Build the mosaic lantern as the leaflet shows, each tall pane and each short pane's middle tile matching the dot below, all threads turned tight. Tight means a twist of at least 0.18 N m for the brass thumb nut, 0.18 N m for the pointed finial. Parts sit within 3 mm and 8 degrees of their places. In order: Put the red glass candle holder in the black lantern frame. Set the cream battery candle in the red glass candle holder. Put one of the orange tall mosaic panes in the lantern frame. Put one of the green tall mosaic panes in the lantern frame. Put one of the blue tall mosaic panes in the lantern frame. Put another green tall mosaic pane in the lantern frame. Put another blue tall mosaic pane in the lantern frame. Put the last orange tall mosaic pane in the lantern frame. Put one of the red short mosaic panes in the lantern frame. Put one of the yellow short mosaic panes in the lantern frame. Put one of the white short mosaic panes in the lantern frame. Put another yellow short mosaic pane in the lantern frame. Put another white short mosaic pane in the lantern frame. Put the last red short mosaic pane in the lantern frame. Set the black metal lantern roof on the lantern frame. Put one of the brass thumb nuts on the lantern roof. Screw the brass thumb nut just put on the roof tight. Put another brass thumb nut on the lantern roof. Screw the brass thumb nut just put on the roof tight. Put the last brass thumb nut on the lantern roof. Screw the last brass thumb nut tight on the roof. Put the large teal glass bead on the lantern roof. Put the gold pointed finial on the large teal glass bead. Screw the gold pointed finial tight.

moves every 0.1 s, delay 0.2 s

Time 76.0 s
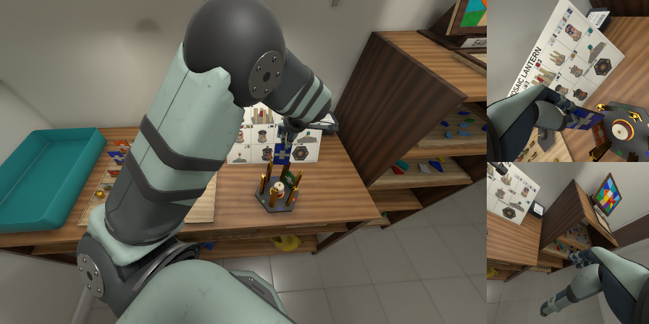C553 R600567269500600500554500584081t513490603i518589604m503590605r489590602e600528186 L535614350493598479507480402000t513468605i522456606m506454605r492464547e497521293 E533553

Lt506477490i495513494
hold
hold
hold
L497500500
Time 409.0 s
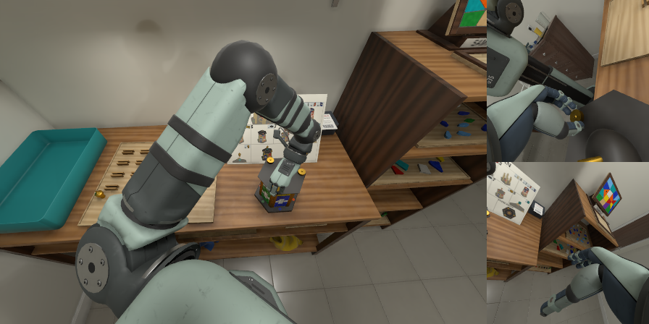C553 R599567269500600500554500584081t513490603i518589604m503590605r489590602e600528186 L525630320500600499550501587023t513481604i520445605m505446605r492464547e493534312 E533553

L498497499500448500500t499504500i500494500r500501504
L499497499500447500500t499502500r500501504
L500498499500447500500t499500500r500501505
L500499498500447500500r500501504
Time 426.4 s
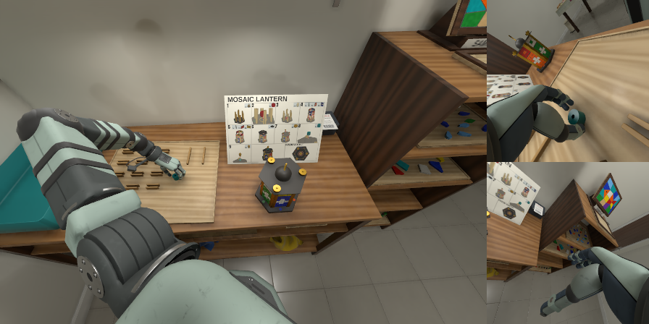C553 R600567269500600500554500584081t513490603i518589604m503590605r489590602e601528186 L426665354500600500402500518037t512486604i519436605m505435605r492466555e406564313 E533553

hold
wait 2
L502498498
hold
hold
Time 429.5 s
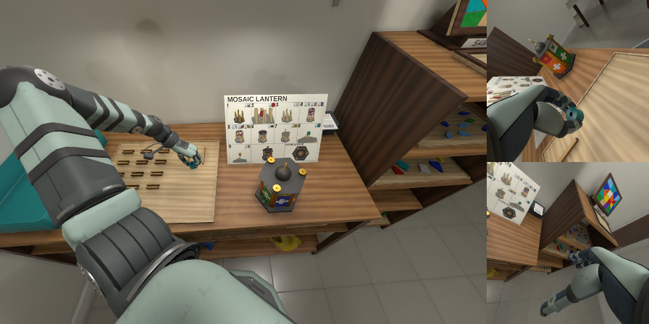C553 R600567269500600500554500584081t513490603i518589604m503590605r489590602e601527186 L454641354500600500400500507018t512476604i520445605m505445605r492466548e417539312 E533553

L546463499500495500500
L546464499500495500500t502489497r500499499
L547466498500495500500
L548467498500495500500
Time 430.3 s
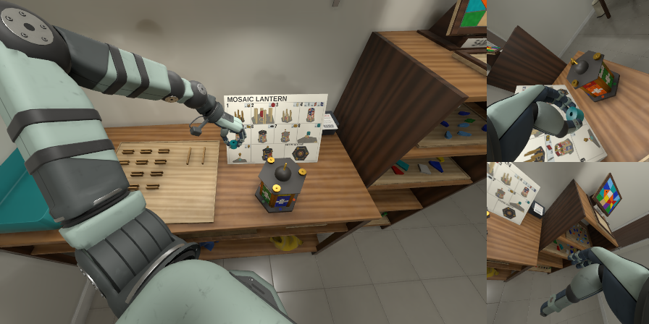C553 R600567269500600500554500584081t513490603i518589604m503590605r489590602e601527186 L497612353500600500400500491019t513476604i520445605m505445605r492464547e435523309 E533553

L546498482500494500500
L538499478500495499500
L533498474501495499500
L530499473500496500500
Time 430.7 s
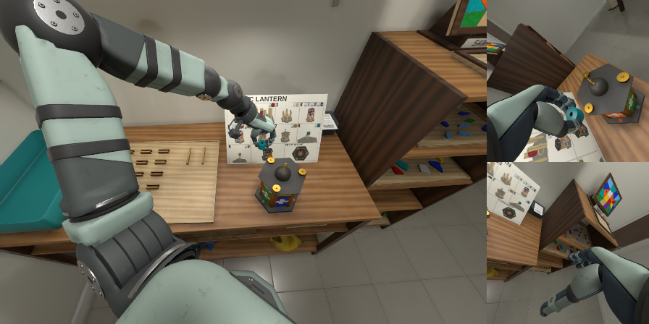C553 R600567269500600500554500584081t513490603i518589604m503590605r489590602e600528186 L519610347500600500402500482019t513476604i520445605m505445605r492464547e446521311 E533553

L526500476500497500500
L520503481500497499500
L511507489
L503509495
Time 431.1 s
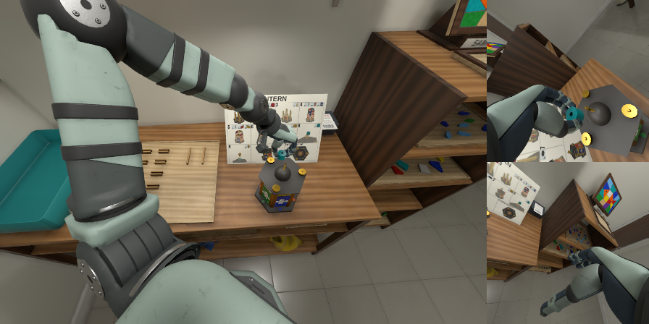C553 R600567269500600500554500584081t513490603i518589604m503590605r489590602e600528186 L532610336500600500403500476019t513476604i520445605m505445605r492464547e456519310 E533553

L499506499
hold
hold
hold
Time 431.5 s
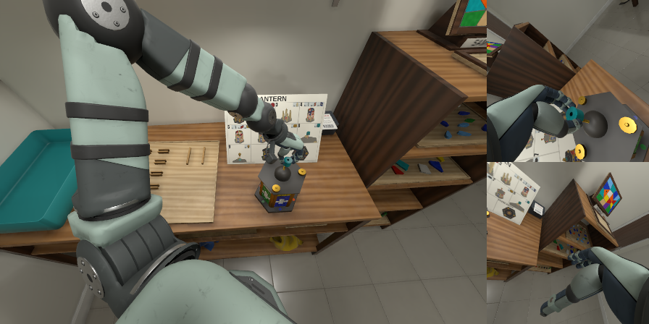C553 R600567269500600500554500584081t513490603i518589604m503590605r489590602e600528186 L534613334500600500403500475019t513476604i520445605m505445605r492464547e458519310 E533553

hold
hold
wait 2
L498500500
hold
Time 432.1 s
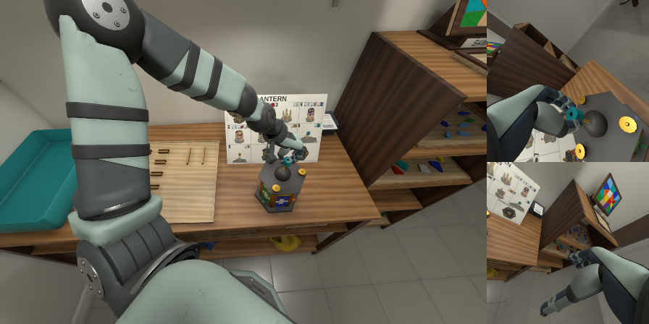C553 R600567269500600500554500584081t513490603i518589604m503590605r489590602e600528186 L534613334501600500403501475019t513476604i520445605m505445605r492464547e458519310 E533553

L498500499
hold
hold
hold
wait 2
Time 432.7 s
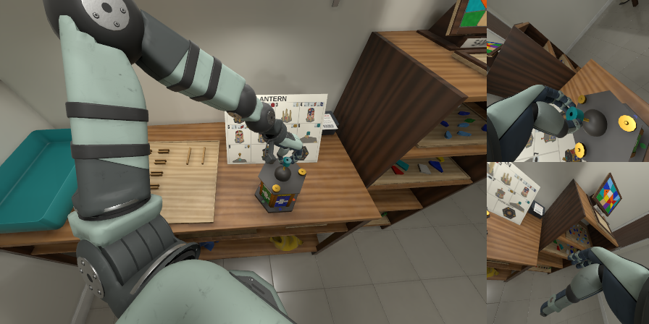C553 R600567269500600500554500584081t513490603i518589604m503590605r489590602e600528186 L533614334501600500403501475019t513476604i520445605m505445605r492464547e458520311 E533553

hold
L499499501
L499500502499500499500
L499501502498500499500
L499501501498500499500
hold
L499501499t500489497i499508498m500504499
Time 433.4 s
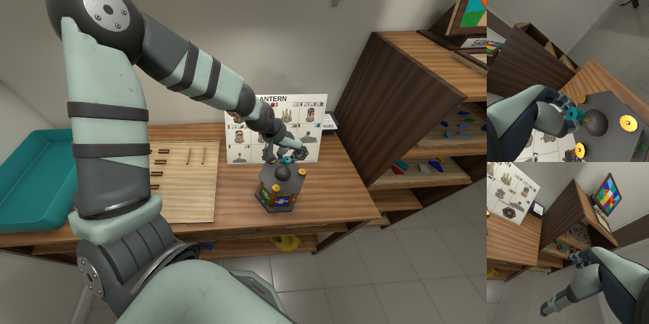C553 R600567269500600500554500584081t513490603i518589604m503590605r489590602e600528186 L534614335502600498403501475019t513476604i520445605m505445605r492464547e457521312 E533553

L499502499
L499502499
L499502499
L499503499
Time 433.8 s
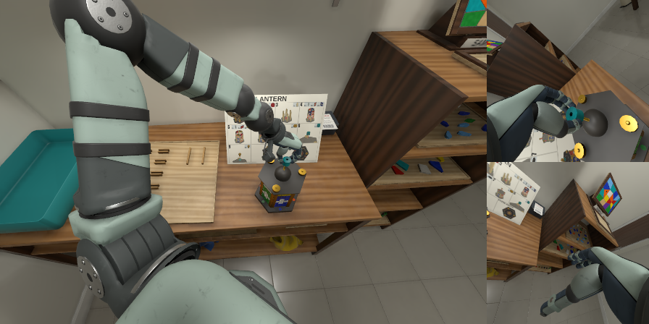C553 R600567269500600500554500584081t513490603i518589604m503590605r489590602e600528186 L533615335502600497403501475018t512476604i520445606m505445605r492464547e457521312 E533553

hold
hold
hold
L499505499
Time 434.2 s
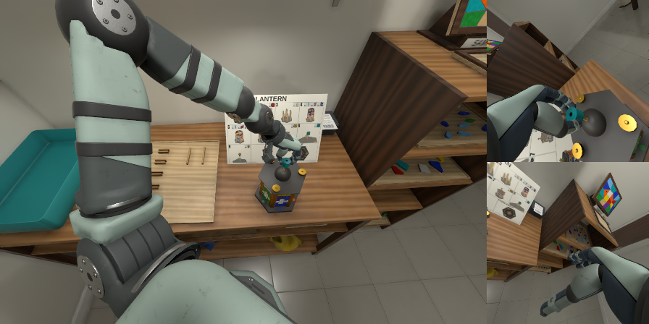C553 R600567269500600500554500584081t513490603i518589604m503590605r489590602e600528186 L533616335502600497403501475018t512476604i520445606m505445605r492464547e458522313 E533553

L499510499
L499513500t503489497m500505498
L499512500
L499509499
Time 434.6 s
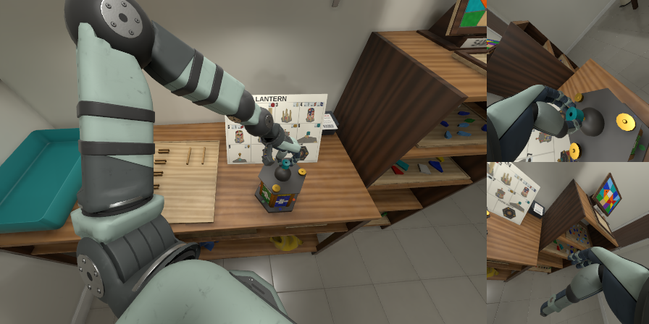C553 R600567269500600500554500584081t513490603i518589604m503590605r489590602e600528186 L533620335502600498403501475018t512476604i520445606m505445605r492464547e459523315 E533553

L499506499
L499503499
hold
hold
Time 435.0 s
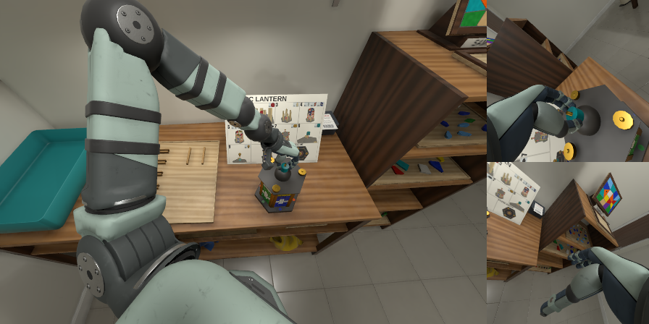C553 R600567269500600500554500584081t513490603i518589604m503590605r489590602e600528186 L534623335502600498403501475018t513476604i520445606m505446605r492464547e460525316 E533553

L499500500t500494499i499504499m500502500
L499501500t499500500i500501500m500501500
Lt500501500i500499500m500499500
L498500499
Lt501500500i500499500m500498500
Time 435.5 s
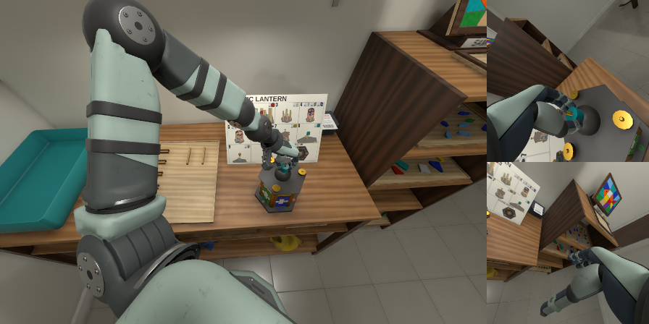C553 R600567269500600500554500584081t513490603i518589604m503590605r489590602e600528186 L534623335502600498403501475020t513478605i520445606m505445605r492464547e460525316 E533553

L499498499t500501500i500499500
L499491499t500505500i500494500m500495500
L499481500t500508500i500491500m500492500r500501504
L495472502500498500500t500507500m500492500r500502505
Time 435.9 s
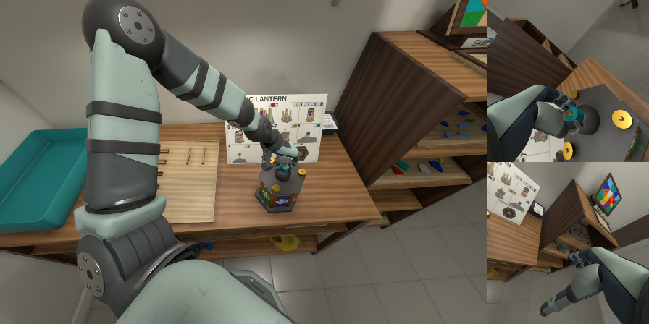C553 R600567269500600500554500584081t513490603i518589604m503590605r489590602e600528186 L533622335502600497403501475023t513479605i520443606m505443605r492464547e460524315 E533553

L487468506500496500500r500502505
L470479516500492500500r500501505
L455492526500487500500
L448500530500485500500
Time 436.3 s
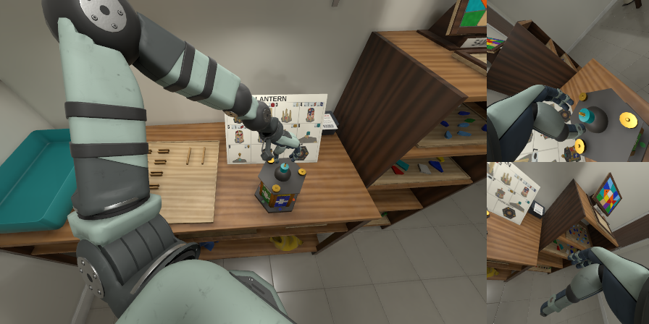C553 R600567269500600500554500584081t513490603i518589604m503590605r489590602e600528186 L529611338502600498404501471039t513486605i520434606m505435605r492467552e451519310 E533553

L445501531500485500500
L445500528500484501500e463507493
L445500524500483501500e466506490
L447500516501484501500e475500485
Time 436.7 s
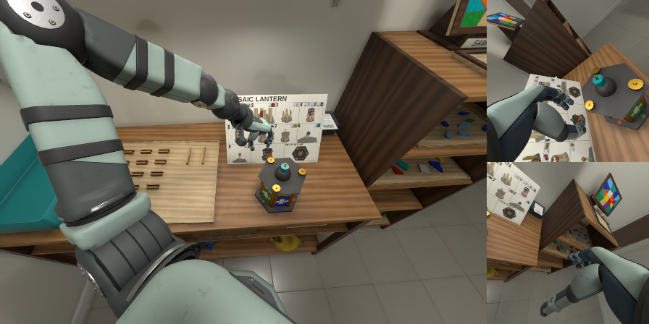C553 R600567269500600500554500584081t513490603i518589604m503590605r489590602e601528186 L506610351503600498414501450040t513487605i520434606m505434605r492467555e434521306 E533553

L450500510501484501500e504482479
L448501506500483501500e532470476
L444500502500481501500e535474479
L442503497500480501500e526484486
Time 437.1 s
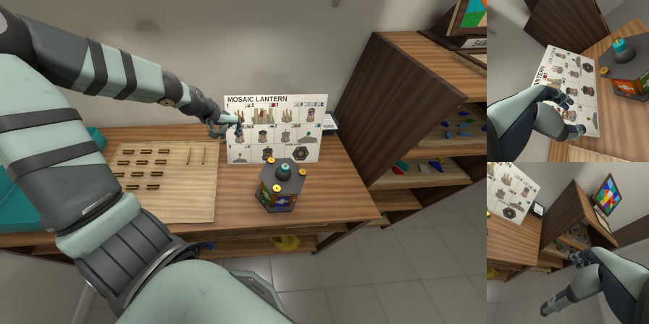C553 R600567269500600500554500584081t513490603i518589604m503590605r489590602e601528186 L483611358502600499429501429040t513487605i520434606m505434605r492467555e435515298 E533553

L441507494500481500500e522492496
L443511492500482500500r500500501e520498505
L448512492500483501500e517502511
L454514491500484501500e513507517
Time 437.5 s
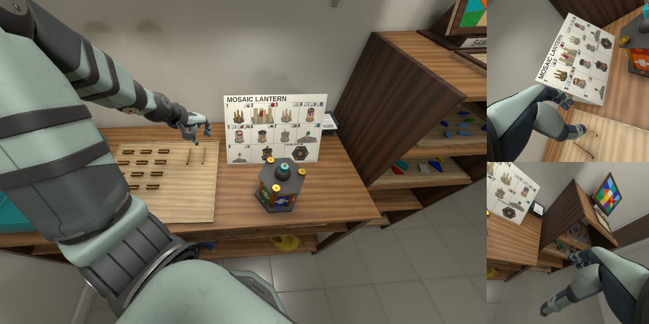C553 R600567269500600500554500584081t513490603i518589604m503590605r489590602e601528186 L457613357502600500453501412040t513487605i520434606m505434605r492467555e444510295 E533553

L456516489500484501500e510511522
L456517488500485501500e506515525
L456517488500485500500e495516522
L456517488500485500500e482515515
